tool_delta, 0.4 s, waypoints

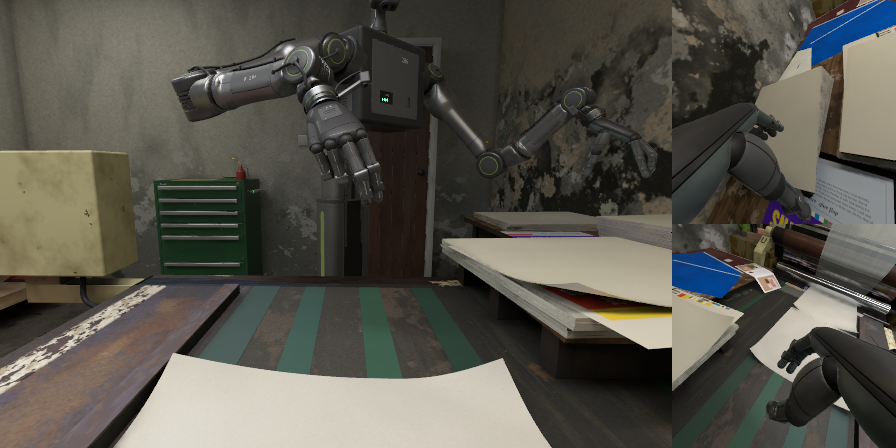R 51 37 596, 32 94 13, 13 10 -99, 54, tips 18 18 148, 28 90 149, 7 91 149, -12 47 79, -25 46 71. L 805 11 1018, 0 100 0, -68 0 73, 114, tips 18 13 147, 25 -124 148, 5 -124 149, -15 -125 145, -33 -123 122. Camera 306, 0 16 99, 100 0 0

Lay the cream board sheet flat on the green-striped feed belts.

R534535523499521537494t500503500i500498500m500498500r499500500l500500500 L500500500
